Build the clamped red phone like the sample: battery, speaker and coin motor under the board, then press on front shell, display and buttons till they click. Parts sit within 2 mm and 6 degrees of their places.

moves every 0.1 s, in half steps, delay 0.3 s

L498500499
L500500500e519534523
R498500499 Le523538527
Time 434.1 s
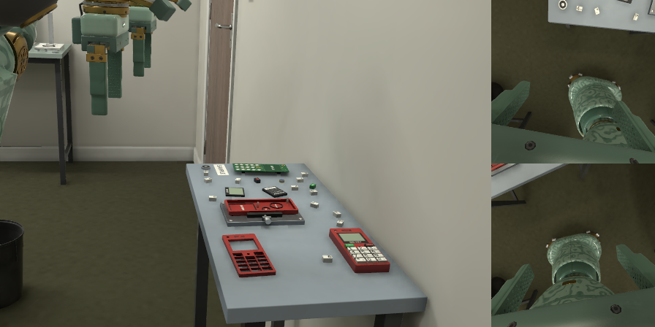C518 R451541447500600500506500400110e448497377 L448542537501600501507501400110e390486581

hold
Re498494499 Le501494503
Re498492499 L496500498e499488502
Re498490499 Le501486503
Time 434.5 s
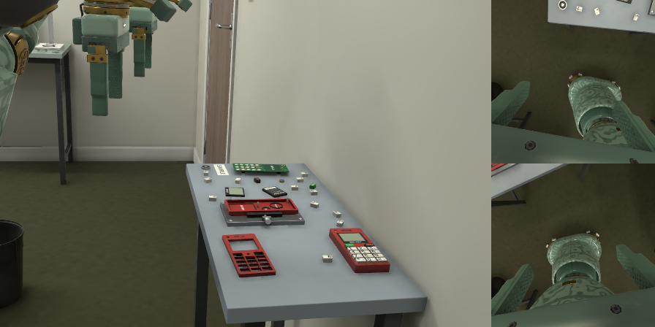C518 R452541448500600499506499400110e448497377 L449542537500600500507500400110e393490584

Re498490499 Le501486503
R500502500e496488498 Le502482501
Re496486498 Le502482501
Re496484498 Le501480503
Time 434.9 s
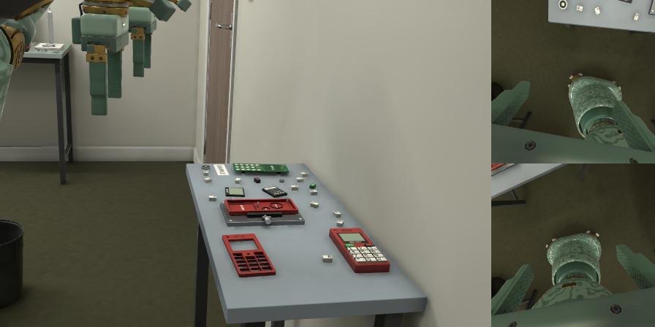C518 R451541447500600499506499400110e448495377 L448542537500600501507501400110e394488585

Re496484498 Le501478503
Re496484498 L498500499e502476501
R498500499e496482500 Le504476502
Re494480500 Le504474502
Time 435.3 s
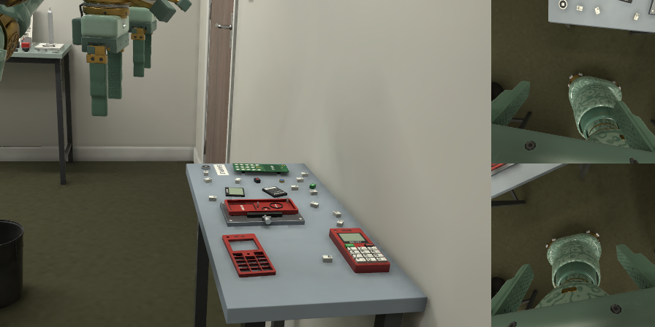C518 R452541447499600499506499400110e447492376 L448542537500600501507501400110e394484585

R497500501e494480500 Le502474501
Re496482500 Le503476499
Re496484500 Le503476499
Re496484500 L498498499e503476499
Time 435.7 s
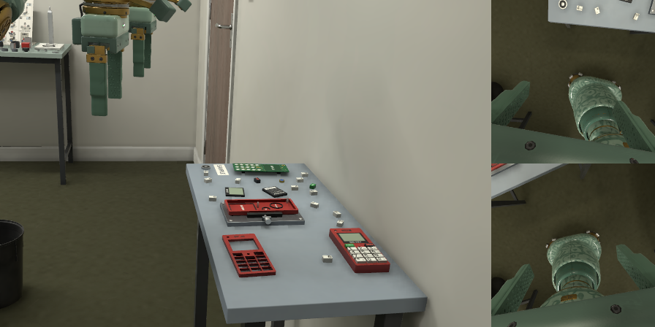C518 R452541447499600499506499400110e446488376 L448542537500600501507501400110e395479585

Re496484500 Le504476500
Re494480500 Le504474500
Re493480501 Le505474498
R498500499e495482502 Le505476498
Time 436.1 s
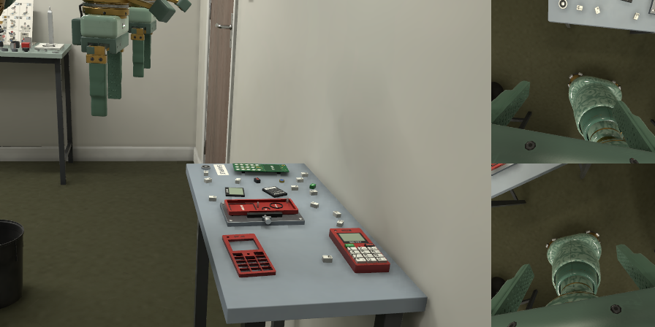C518 R452541447499600499506499400110e445484377 L448542537500600501507501400110e396473585

Re495482502 L498498499e504478500
Re495482502 Le504476500
R497498501e495482502 L497498501e505476498
Re496486500 Le503480497
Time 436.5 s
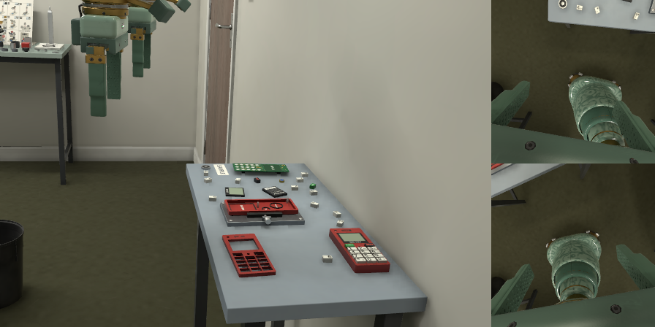C518 R452541447499600499506499400110e444480377 L448542537500600501506501400110e397468584

R498498499e496488500 Le503484497
Re496490500 Le503488499
Re497490501 Le503488499
Re497492501 L498496499e503490499
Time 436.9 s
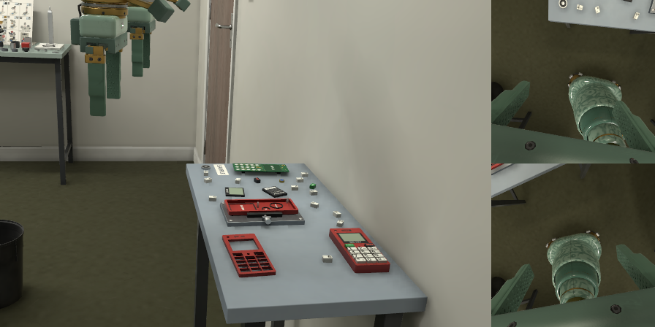C518 R451542448499600499506499400110e443476378 L448542537500600501506501400110e398463584

Le500492500
R498498499
hold
hold
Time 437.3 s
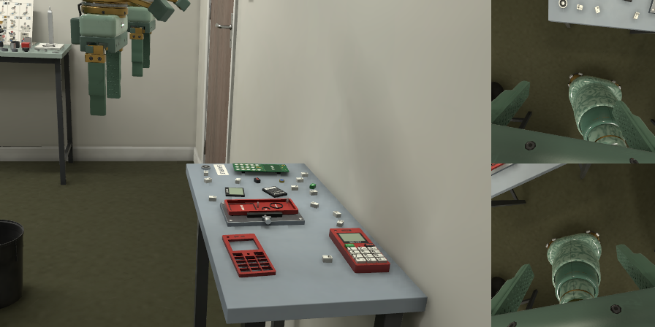C518 R451541447500600499506499400110e442474378 L448542537500600501506501400110e399460583

hold
hold
R497500503502500501500
R492502508505502504500e500502500
R486504514508504508500e500500500
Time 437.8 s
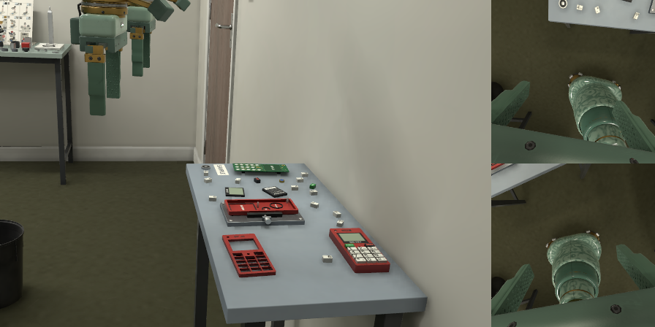C518 R451541447500600499506499400110e442474378 L448542537500600501506501400110e399460583

R478506521513508510500e500506496
R471508529516512513500e502514496
R463508537520514519500e502516496
R456506544523518523500e502516496
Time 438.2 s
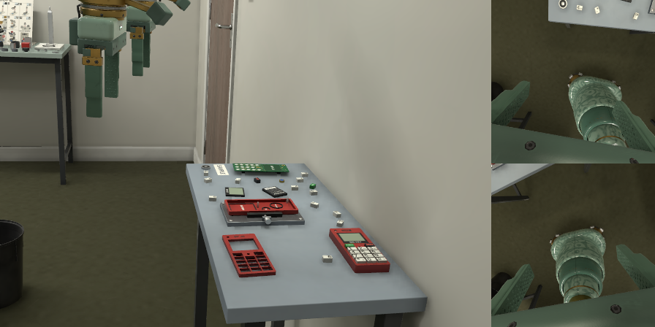C518 R449542450496600504503504400110e442474378 L448542537501600501506501400110e399459583

R451500549525524528500e500518494
R447494556529528534500e500522494
R445484564531534539500e500526489
R446474568532542548500e500530489
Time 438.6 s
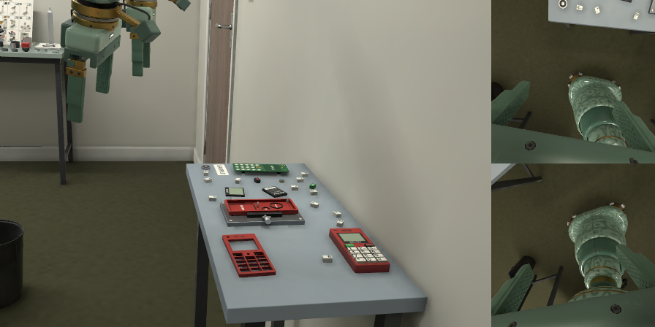C518 R441544459483596521489519402110e442477377 L448542537500600501506501400110e399459583

R450460573531550556500e499530491
R459444574530558564500e497530486
R470430572528564574500e495530485
R489420569525570586500e495532485
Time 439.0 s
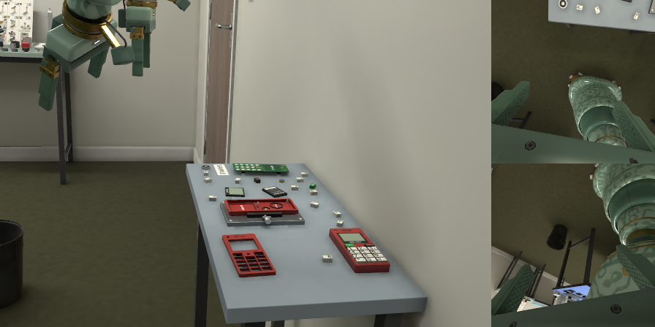C518 R430540473465580549454531417110e443483376 L448542537500600501506501400110e399459583

R511412563522574598500e495534487
R533412551518574607500e494532484
R556418538514572612500
R573432524514572618500
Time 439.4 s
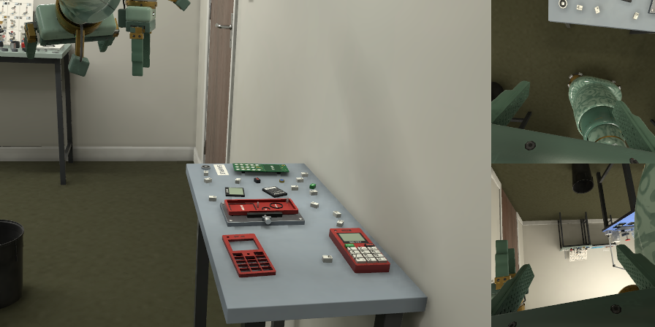C518 R425527487460550577414509450110e442488374 L448542537501600501506501400110e399459583

R585448509513570625500
R596474492512568628500
R598498478514568629500
R594522467514568627500e489528485
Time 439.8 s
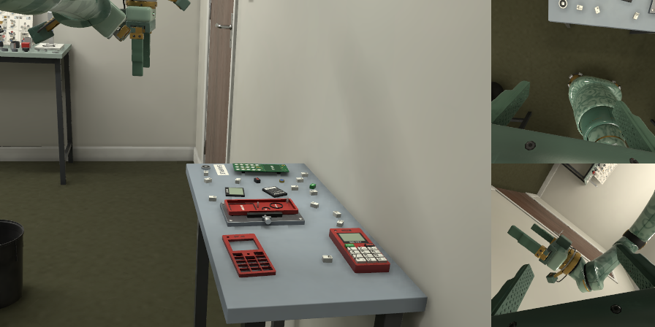C518 R436510496485514598423437497110e441494371 L448542537501600501506501400110e399459583

R584548455513568625500e490520487
R569566444513568620500e490522487
R549584434510570617500e489524485
R529592425506570611500
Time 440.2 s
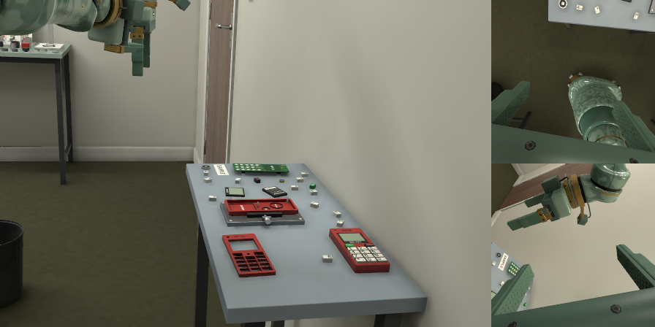C518 R459510491531512594523403505110e439500368 L448542537501600501506501400110e399459583

R506596422503568603500
R487596421500568595500
R471590419495566586500
R456582419489564578500e490516492
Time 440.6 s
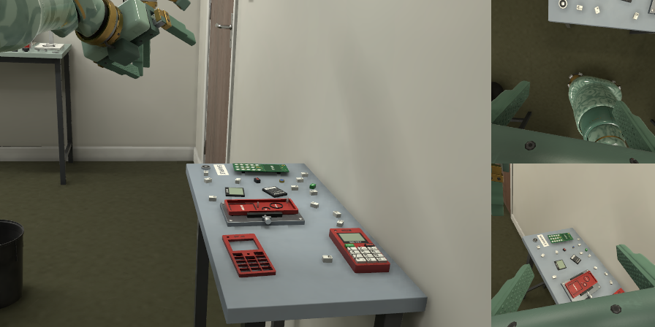C518 R468529476552544573583454469110e436505364 L448542537501600501506501400110e399459583

R446572421487560568500e490520492
R441560424484556560500e490514492
R439548427482550553500e492510492
R439536434481544546500e492510492
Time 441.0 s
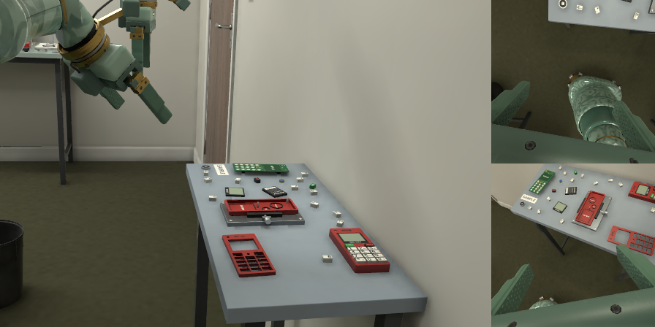C518 R463546461545574550575499433110e433508362 L448542537500600501506501400110e399459583

R441528439479540539500e493510495
R449518444480534533500e493508495
R453514450482528527500e493508495
R459510459482524523500e496506494
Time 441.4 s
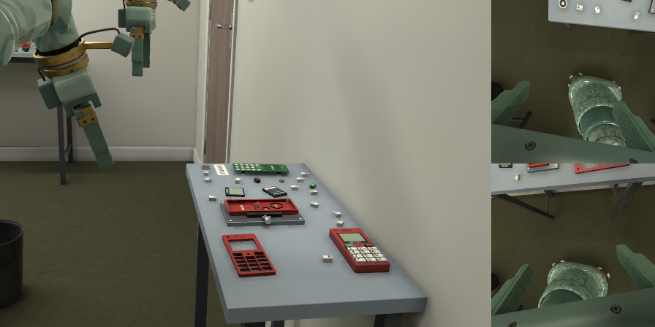C518 R448558443523595523537514408110e431512359 L448542537500600501506501400110e399460583

R464506466484520517500e496504498
R473502471488516514500e496504498
R479500478491512511500e497504497
R486500486492508508500e500502500
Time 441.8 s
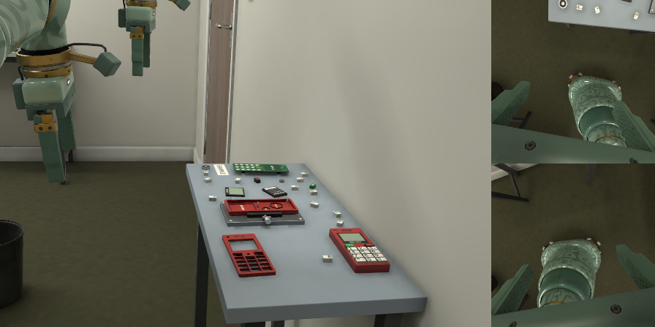C518 R438561433507599507515506401110e429513358 L448542537501600501506501400110e399459583

R491500490
hold
hold
hold
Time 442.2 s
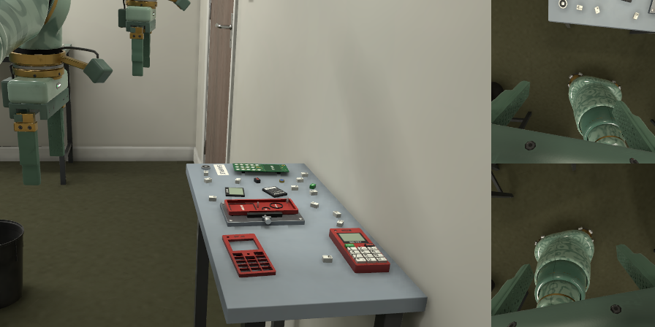C518 R434561429500600500507500400110e429514358 L448542537501600501506501400110e399459583

hold
L498498504500498500500
L497498512501494498500
L494496526503492499500
L489494541504488500500
L484494554504482500500
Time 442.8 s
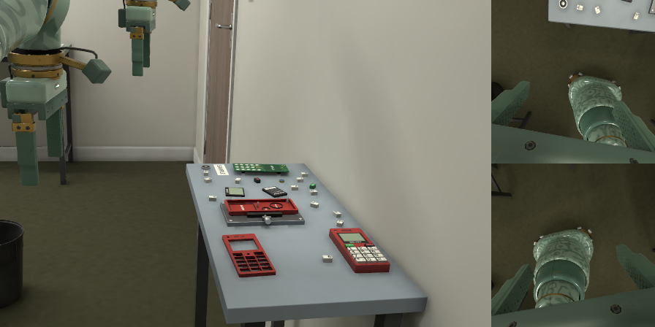C518 R434561429500600500507500400110e428514357 L448542537500600501507501400110e399459583

L478496563504476500500e451502525
L470498568504474500500e444504525
L463502569504472500500e438514529
L456508564502468501500e436526530
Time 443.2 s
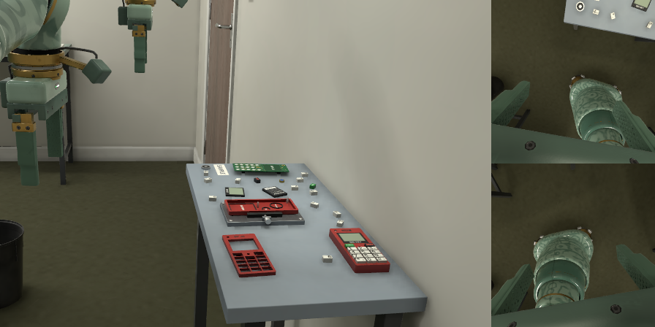C518 R434561429500600500507500400110e428514357 L447541544501600503515503401110e393460587

L450516557498468504500e434536529
L447526545496470505500e435550527
L448534526491472505500e441562523
L451542503488474508500e451570519
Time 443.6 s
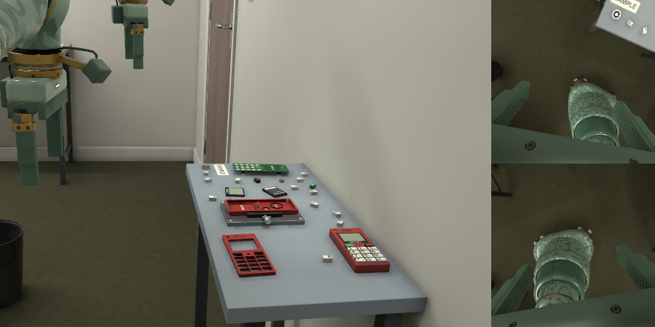C518 R434561429500600500507500400110e428514357 L439541561501600505538504408110e379464593

L457550482486480507500e462584513
L467552458484488508500e475594507
L478550439482494508500e496600498
L487548421482500506500e514598493
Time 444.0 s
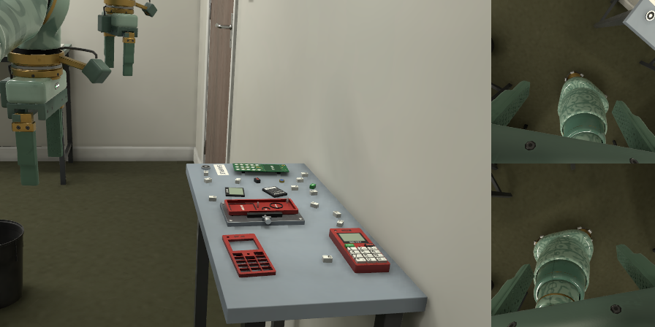C518 R434561429500600500507500400110e428514357 L429547567497600499555501417110e366477599

L500538405485508505500e534596486
L506528396488516504500e555588477
L509518394491522501500e566574471
L513510395494524498500e577558467
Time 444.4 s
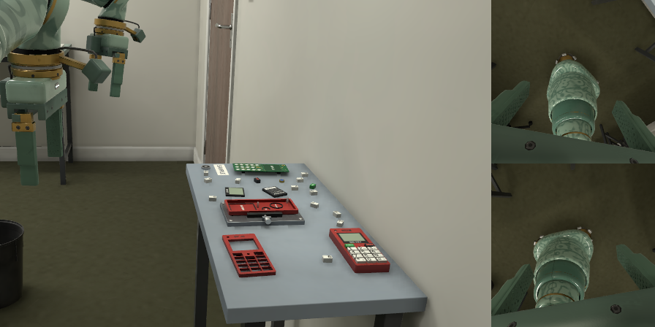C518 R434561429500600500507500400110e429514357 L422560555492598484562493422110e364499599

L513502400498528495500e583544463
L510494407503530493500e586530460
L510490420506530492500e584516459
L509488432508528490500e578504459
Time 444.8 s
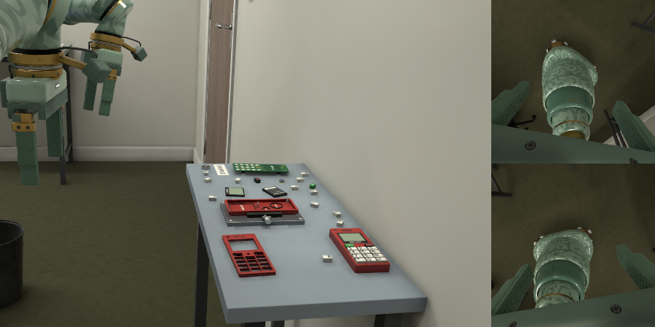C518 R434561429500600500507500400110e428514357 L424565532488597479550488414110e379515593

L507488442510526487500e571494460
L505488452512524488500e565488462
L505488463511522489500e556484465
L505488472511518489500e545484471
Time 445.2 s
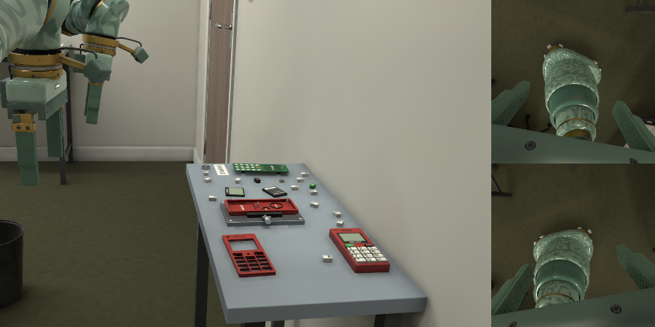C518 R434561429500600500507500400110e428514357 L427564516489598485532489406110e397520583

L504492480508514490500e536486476
L504494486505510493500e524488484
L501496492504506495500
hold
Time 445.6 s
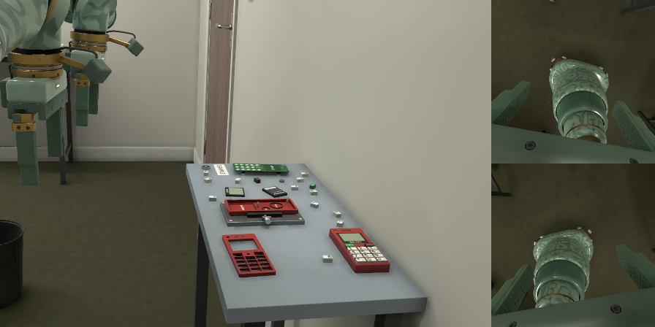C518 R434561429500600500507500400110e428514357 L428562506497600497512497401110e410516575

L498498499
L500498500
hold
hold
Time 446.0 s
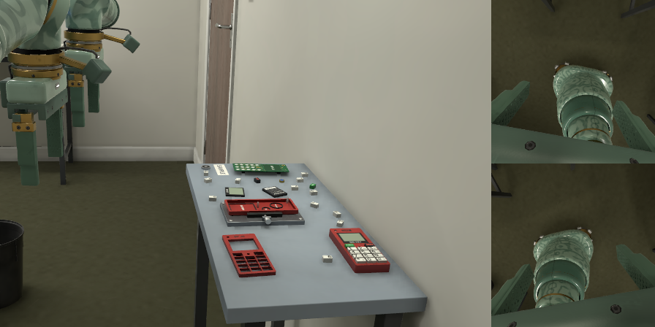C518 R434561429500600500507500400110e428514357 L429561504500600500507500400110e414515573

hold
B503500501
B506500502
B508500502
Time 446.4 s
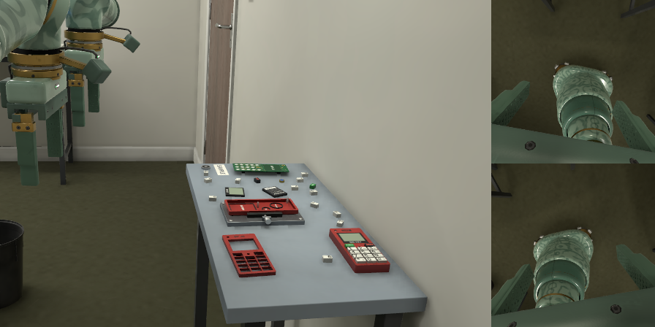C518 R434561429500600500507500400110e428514357 L429561504500600500507500400110e414515573

B510500502
B513501503
B516501504
B518500505
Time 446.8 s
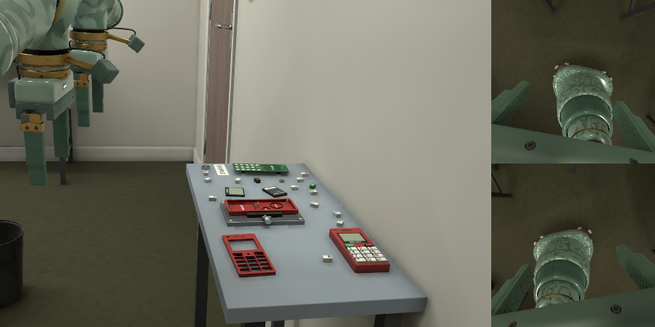C518 R436561429500600500507500400110e431514358 L431561504500600500508500400110e416515573

B520500506
B522501506
B524501506
B525501506
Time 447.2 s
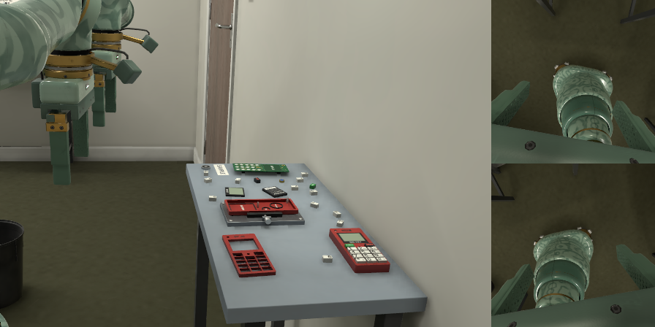C518 R443561431500600500509500400110e439514359 L437561506500600500509500400110e421515575

B526501507
B527500507
B528500507
B529501507
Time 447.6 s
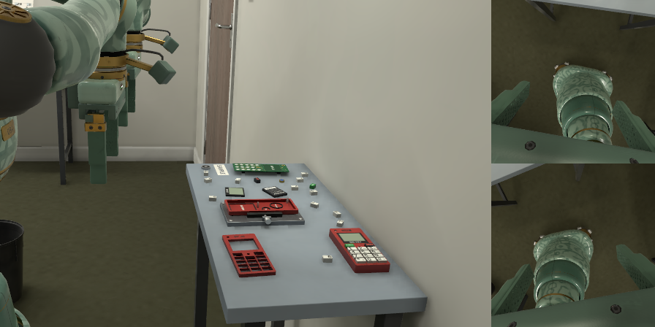C518 R456561434500600500511500401110e451514362 L448561509500600500511500401110e429515577

B530501508
B530501508
B529501508
B528501507
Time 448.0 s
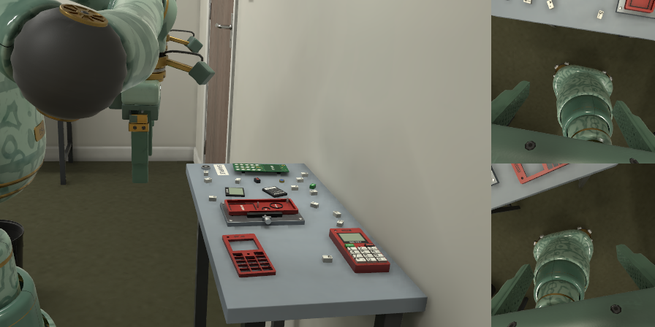C518 R467561437500600500513500401110e465514365 L458561511500600500513500401110e439515580

B528501507
B528501507
B527500507
B525500507
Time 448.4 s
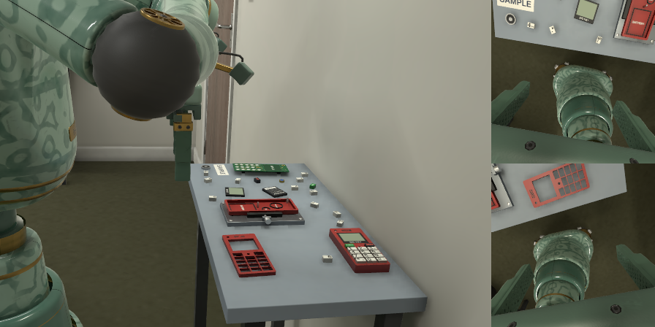C518 R482561442500600500515500401110e480514369 L471561516500600500515500401110e449515583

B523501506
B521501505
B519500505
B518500505
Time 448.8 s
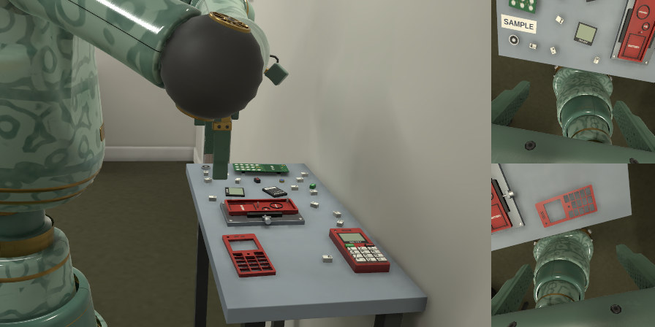C518 R493561445500600500517500401110e494514373 L480561519500600500517500402110e458515586

B516501504
B513501503
B510500503
B507500502
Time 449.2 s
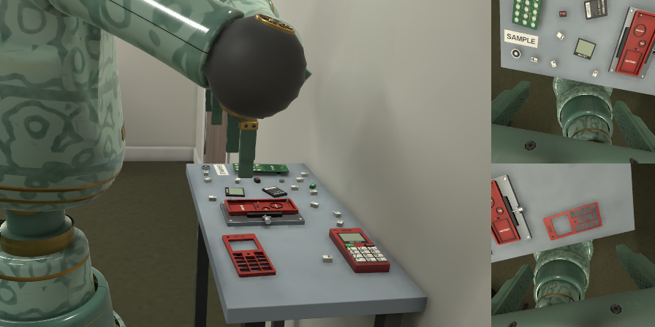C518 R503561448500600500519500402110e504514376 L489561522500600500519500402110e464515589

B505500501
hold
hold
hold
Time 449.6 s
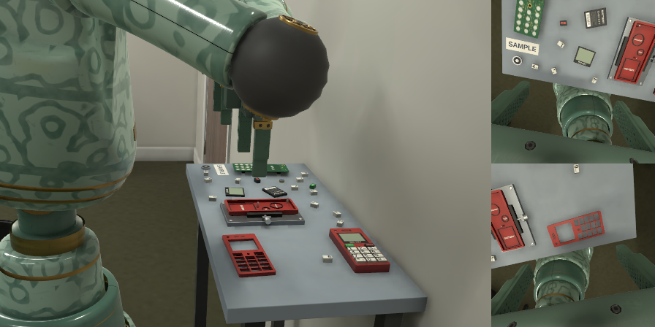C518 R507561450500600500520500402110e510514378 L492561523500600500520500402110e468515590

hold
hold
L517512501500520500460
L539528499500544500460
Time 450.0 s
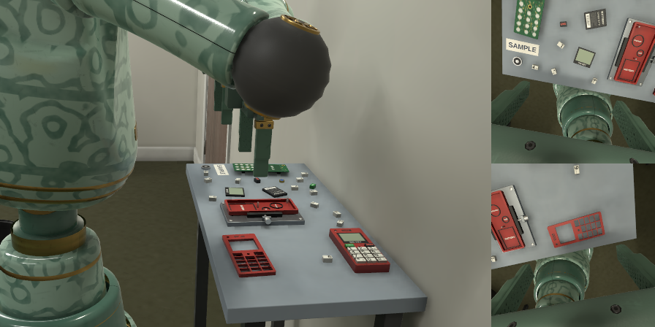C518 R507561450500600500520500402110e510514378 L492561524500600500520500402110e469515590

L564552496501572498460
L586572497501594498476e501572455
L594590498501604498500e500580442
L590596498501602498500e500572437
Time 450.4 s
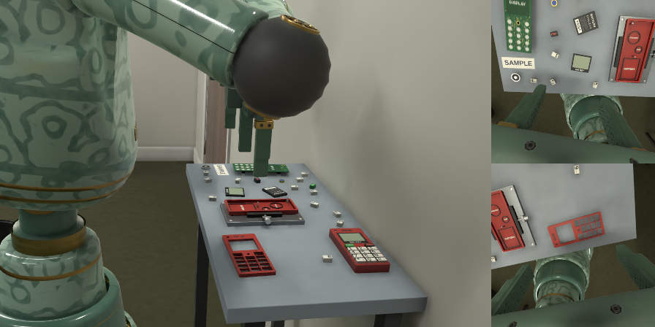C518 R507561450500600500520500402110e510514378 L496564524500600500504500400070e469518589

L569580500501582498500e501552446
L546556499502556496500
L524530499502528496500
hold
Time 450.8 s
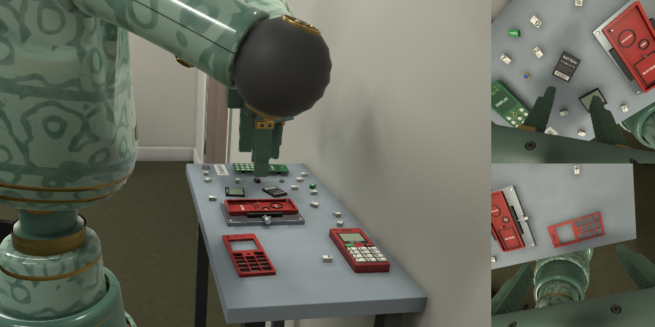C518 R507561450500600500520500402110e510514378 L517585523498600500430499429046e470533577

hold
hold
hold
L500520500
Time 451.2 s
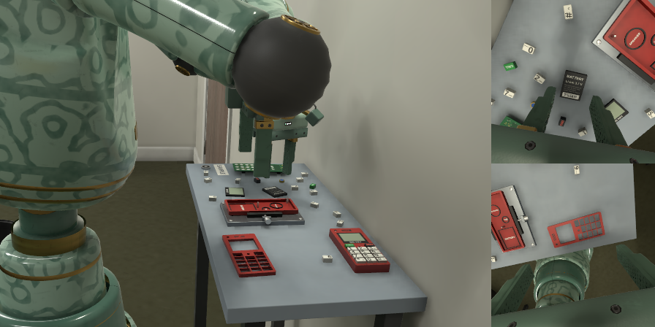C518 R507561450500600500520500402110e510514378 L522590524499600501418500443046e470537572

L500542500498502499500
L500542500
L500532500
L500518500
